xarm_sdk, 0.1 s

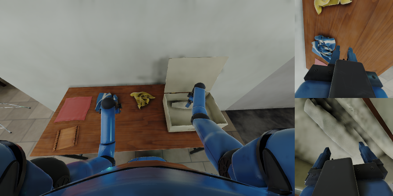R 614 -427 90, 4 1 -100, 78 -62 2, 93. L 509 208 192, 37 0 -93, -91 -17 -37, 27. Base. Camera 104 -3 874, 60 -2 -80, -4 -100 0
right.set_servo_cartesian([614.2, -426.8, 89.9, 178.7, -1.7, 51.8])
right.set_gripper_position(838)
left.set_servo_cartesian([508.5, 207.9, 192.4, -158.4, -3.8, -80.8])
left.set_gripper_position(241)
base.move(0.0, 0.0, 0.0)

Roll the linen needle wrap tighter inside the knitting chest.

right.set_servo_cartesian([613.3, -428.0, 90.0, 178.6, -1.5, 59.8])
left.set_servo_cartesian([508.6, 208.0, 192.2, -158.4, -3.8, -80.7])
base.move(0.0, -0.1, 0.0)
